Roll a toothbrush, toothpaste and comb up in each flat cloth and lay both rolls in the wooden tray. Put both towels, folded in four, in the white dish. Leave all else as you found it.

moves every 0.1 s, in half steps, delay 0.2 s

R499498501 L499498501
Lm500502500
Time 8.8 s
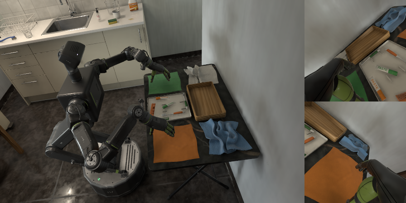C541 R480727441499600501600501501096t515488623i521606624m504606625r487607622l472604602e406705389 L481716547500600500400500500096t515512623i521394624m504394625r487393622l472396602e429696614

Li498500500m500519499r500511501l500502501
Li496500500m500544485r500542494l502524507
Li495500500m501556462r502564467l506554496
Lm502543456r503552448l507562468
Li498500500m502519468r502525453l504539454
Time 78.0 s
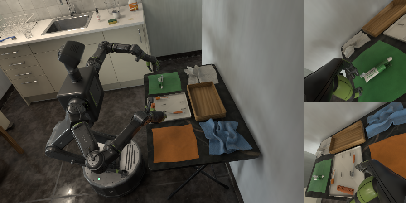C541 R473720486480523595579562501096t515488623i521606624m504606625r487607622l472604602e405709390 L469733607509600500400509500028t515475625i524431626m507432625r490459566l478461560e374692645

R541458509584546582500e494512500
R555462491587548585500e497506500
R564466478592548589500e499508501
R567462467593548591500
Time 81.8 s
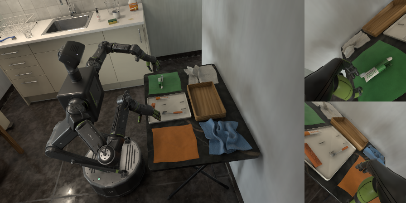C541 R461730473500600500598500521096t515488623i521606624m504606625r487607622l472604602e417711398 L469733607509600500400509500028t515475625i524431626m507432625r490459566l478461560e374693645

hold
L500498497
L498498496 B500502500
L498498493 B500503500
L498498493 B500503500
L498498490 B501504500
L498498487 B501505500
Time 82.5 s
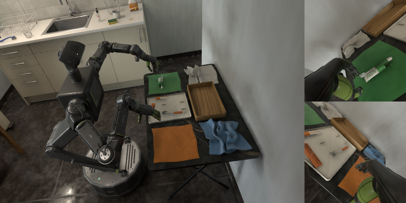C541 R461730474500600500598500521096t515488623i521606624m504606625r487607622l472604602e417711399 L469733607509600500400509500028t515475625i524431626m507432625r490459566l478461560e374693646

L500498489 B501506500
L498498487 B500507500
L498498484 B501507500
L495498482 B501508500
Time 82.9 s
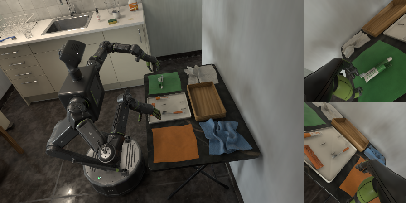C541 R462730476500600500598500521096t515488623i521606624m504606625r487607622l472604602e417711402 L469733607509600500400509500028t515475625i524431626m507432625r490459566l478461560e376694648

L498498479 B501509500
L498498479 B501510500
L498498479 B501510500
L497498477 B501511500
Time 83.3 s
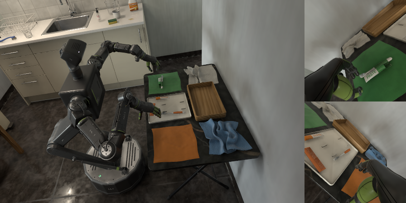C541 R462730480500600500598500521096t515488623i521606624m504606625r487607622l472604602e418711406 L469733607509600500400509500028t515475625i524431626m507432625r490459566l478461560e379695652

L496498475 B501512500
L496498475 B501512500
L498498473 B501513500
L498498470 B501514500
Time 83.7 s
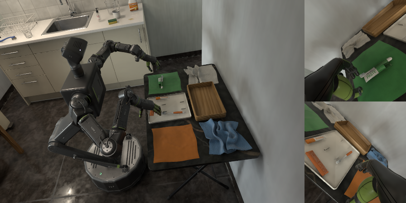C541 R462730485500600500598500521096t515488623i521606624m504606625r487607622l472604602e418711411 L469733607509600500400509500028t515475625i524431626m507432625r490459566l478461560e382697656

L496498472e517504497 B502514500
L495498470e518502495 B502514500
L498498468 B502515500
L496500466 B501515500
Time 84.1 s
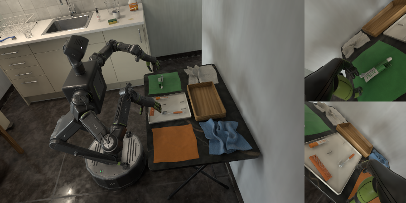C541 R463730491500600500598500521096t515488623i521606624m504606625r487607622l472604602e419710417 L469733607509600500400509500028t515475625i524431626m507432625r490459566l478461560e387698661

L495498468 B501516500
L495496468 B502516500
L496498466 B502517500
L498500465 B502517500
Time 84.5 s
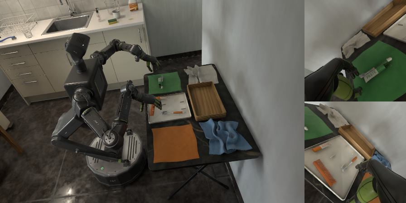C541 R464730498500600500598500521096t515488623i521606624m504606625r487607622l472604602e419710424 L469733606509600500400509500028t515475625i524431626m507432625r490459566l478461560e393701666

L496498466 B501517500
L495496465 B501516500
L495496462 B502517500
L496498463 B502517500
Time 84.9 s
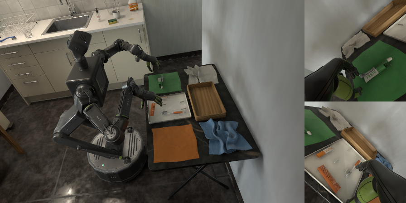C541 R464730506500600500598500521096t515488623i521606624m504606625r487607622l472604602e420710431 L469733606509600500400509499028t515475625i524431626m507432625r490459566l478461560e401704670

L498500468 B502517500
L496498466e532504483 B502517500
L495498465 B502517500
L495498465 B501517500
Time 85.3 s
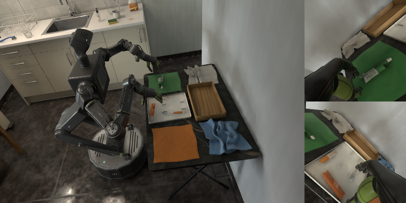C541 R465730513500600500598500521096t515488623i521606624m504606625r487607622l472604602e421711439 L469733606509600500400509499028t515475625i524431626m507432625r490459566l478461560e409706674

L495496465 B501517500
L495496465 B502517500
L496498466 B502517500
L496500469 B502516500
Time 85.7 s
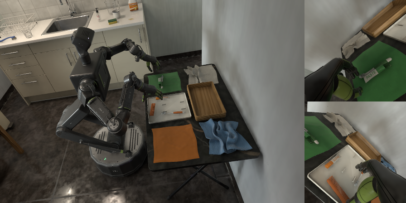C541 R466730521500600500598500521096t515488623i521606624m504606625r487607622l472604602e421711446 L469733606509600500400509500028t515475625i524431626m507432625r490459566l478461560e416708676

L495498470 B502515500
L495498468 B501515500
L495498468 B501515500
L495498470 B501515500
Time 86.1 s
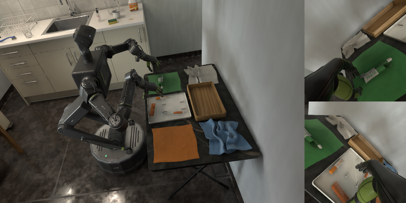C541 R467730527500600500598500521096t515488623i521606624m504606625r487607622l472604602e422711453 L469733606509600500400509500028t515475625i524431626m507432625r490459566l478461560e423710677

L496498472 B502514500
L498498473 B502514500
L498498473 B501513500
L495498473 B501512500
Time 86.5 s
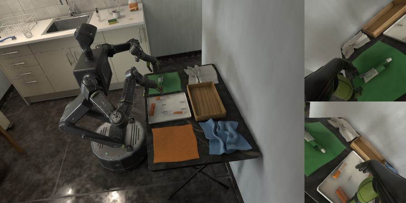C541 R467730534500600500598500521096t515488623i521606624m504606625r487607622l472604602e423711460 L469733606509600500400509499028t515475625i524431626m507432625r490459566l478461560e429711678

L494496475 B501512500
L497498477 B501511500
R499498501 L497498480 B501511500
L495498482e512496484 B501510500
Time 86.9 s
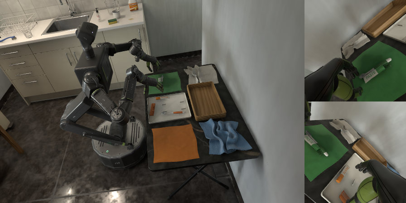C541 R468730539500600500598500521096t515488623i521606624m504606625r487607622l472604602e423711465 L469733606509600500400509500028t515475625i524431626m507432625r490459566l478461560e433712678

L497498483e512494484 B501509499
L497498483 B501508500
L497498483 B501507500
L498498487 B501507500
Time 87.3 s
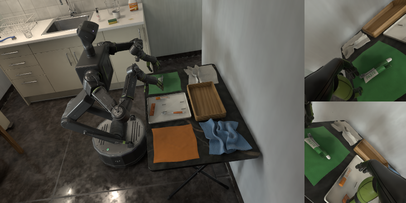C541 R468730543500600500598500521096t515488623i521606624m504606625r487607622l472604602e423711469 L469733606509600500400509500028t515475625i524431626m507432625r490459566l478461560e436711678

L497498489 B501506500
L497498492 B500505500
L498498493 B500504500
L498498493 B500504500
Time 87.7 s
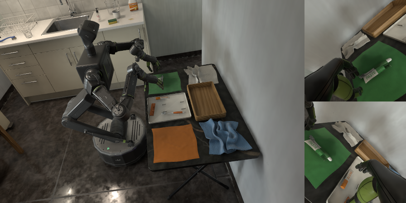C541 R468730546500600500598500521096t515488623i521606624m504606625r487607622l472604602e424711472 L469733606509600500400509500028t515475625i524431626m507432625r490459566l478461560e438712678

L497498494
B500501500
L499498499
L499498499
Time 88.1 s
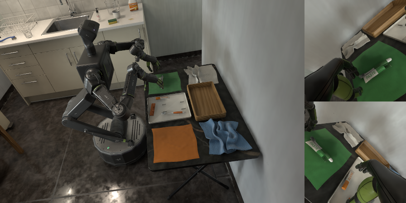C541 R468730547500600500598500521096t515488623i521606624m504606625r487607622l472604602e424711473 L469733606509600500400509500028t515475625i524431626m507432625r490459566l478461560e439712678

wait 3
Rr500497501
Ri501500500m501500500r500476499l501488505
Ri502500500m502500500r501442481l505457504
Rr502439455l507437481
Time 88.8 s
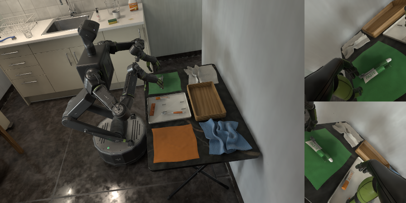C541 R468730547500600500598500521096t515488623i521606624m504606625r487605622l472604602e424711473 L469733606509600500400509500028t515475625i524431626m507432625r490459566l478461560e439712678

Ri502500500r503460449l506449455
Rr501488466l502477458
Rr501499488l500497475
Rr500500497l500500494
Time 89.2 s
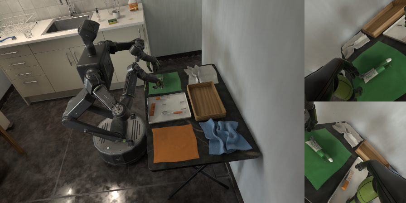C541 R468730547500600500598500521096t515488623i523605624m506606625r490540576l479538575e424711473 L469733606509600500400509500028t515475625i524431626m507432625r490459566l478461560e439712678

R497500506t500508501i500489501m500492500r500501496l501500496 L497500503t500499500i500501500
R495506517t500512501i500485501m500488500l501501497 L492504509500504500500e493492513
R491512527t500512501i500486500m500488500 L488506513500506500500e489488523
R490514531t500512500i500489500m500488500r500500499 L485506516499506501500e487486523
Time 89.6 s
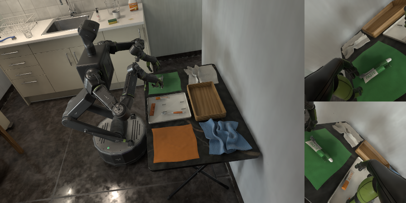C541 R468731548500600500598500521094t515492624i524599626m506602625r490540568l479538561e425711474 L469733606509600500400509500028t515475625i524432626m507432625r490459566l478461560e438711680

R490514531500500497500t500513500i500488500m500488500 L485508513500506503500e487492526
R491514530t500513500i500487500m500488500 L486510515501506501500e485498522
R492514529t500512500i500488500m500488500 L486510512501506501500
R492514526t500511500i500488500m500488500 L489508512499506501500
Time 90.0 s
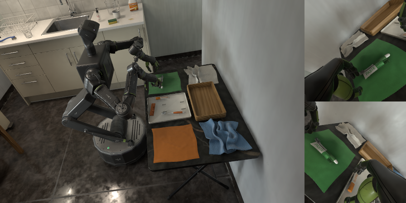C541 R466734554501600500598499521062t515508624i524582625m506587625r490540566l479539560e428714478 L466735609507600500400507505027t515474625i524432626m507432625r490459566l478461560e435710685

R491512524t500510500i500495500m501488500 L489508512499506501500
R492512523500500497500t500509500i500495500m501495500 L489510512500506503500
R492512523t500502500m500495500 L489510509501506501500
R492514520t500503500m500497500 L489510509501506501500
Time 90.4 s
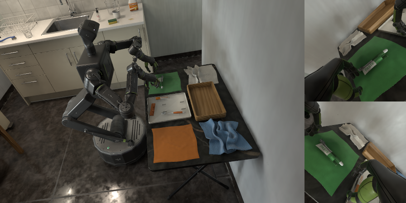C541 R465738560501600500598499521035t515521624i524571625m506572625r490540566l479539560e431717483 L464738612506600500401506509027t515474625i524432626m507432625r490459566l478461560e432711689

R493514519t500503499i500498499m500497499r500500499 L490510507499506501500
R495512514t500501500i500499500m500498500 L492510509499506501500
R495512514500500497500t500504499i500497499m500497499 L493510507501506501500
R495512511t501510498i499495499m500495499r500500497l500500498 L492510506501506501500
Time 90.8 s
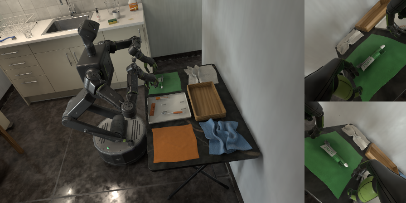C541 R464741564502600500598498521028t515525624i524568625m506568625r490540566l479539559e433719486 L462741614505600500401505514027t515474625i524432626m507432625r490459566l478461560e429711692

R493514510t500501500i499500500m500499500r500500501l500499500 L493510504499506501500
R495514509i500502501m500502501r500500501l500500501 L494510503499506501500
R496512507 L494510503501504501500
R496512504 L496510502
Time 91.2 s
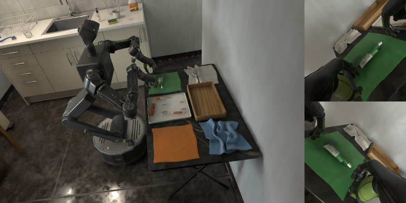C541 R463744567503600500598497521020t516530623i523565625m506565625r490540565l479539559e433722488 L461743615504600500402504518027t515474625i524432626m507432625r490459566l478461560e426712695

R496512504 L496510502500502500500
R496512504 L496512502
R496512504 L496512502
R496512502 L497512500
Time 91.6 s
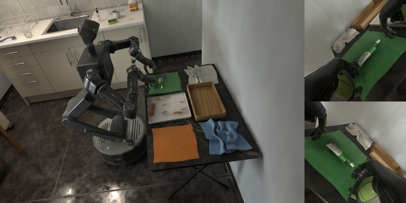C541 R462747568503600500598497521026t515527624i524567625m506568625r490540566l479539560e432723489 L460746615503600500402503520027t515474625i524432626m507432625r490459566l478461560e425713696

R497510500 L497512500
R497512500 L497512500
R497510500 L497510500
hold
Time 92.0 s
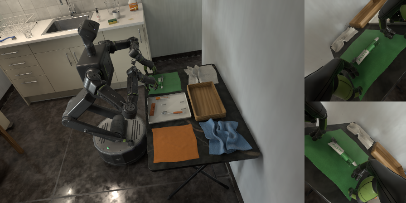C541 R462750569503600500598497521026t515527624i524567625m506568625r490540566l479539560e431725489 L460749615503600500402503520027t515474625i524432626m507432625r490459566l478461560e423715696

hold
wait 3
R499498501
hold
hold
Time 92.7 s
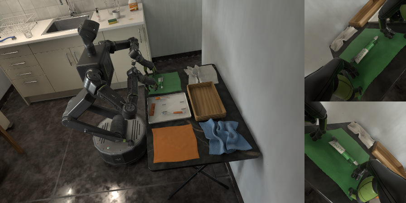C541 R462751569503600500598497521026t515527624i524567625m506568625r490540566l479539560e431725489 L460750616503600500402503520027t515474625i524432626m507432625r490459566l478461560e423715696

R499502499 L499502499
R499506499 L499506499
R499508499 L497508500
R499506499 L499508501
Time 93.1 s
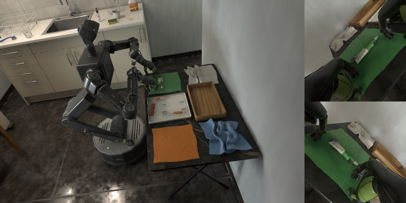C541 R462752569503600500598497521026t515527624i524567625m506568625r490540566l479539560e431726489 L460751615503600500402503520027t515474625i524432626m507432625r490459566l478461560e423716696

hold
hold
hold
R499500501 L499502499
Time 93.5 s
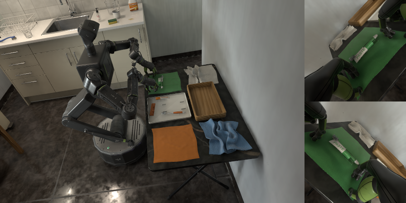C541 R462753569503600500598497521026t515527624i524567625m506568625r490540566l479539560e430726489 L460752616503600500402503520027t515474625i524432626m507432625r490459566l478461560e422716696

L499504499
R497500500
R499500499
hold
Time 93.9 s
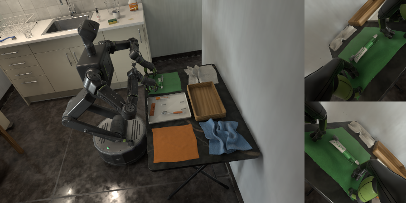C541 R462753569503600500598497521026t515527624i524567625m506568625r490540566l479539560e430726489 L460753616503600500402503520027t515474625i524432626m507432625r490459566l478461560e422716696

Rt500499501
hold
Lt500500499
Rt500505500i500495500m500495500 Lt500494500i500506500m500505500
Rt500506500 Lt500495500
Ri500494500m500495500 Li500506500m500505500
Rt500505500i500494500m500494500 Lt500496500i500506500m500505500
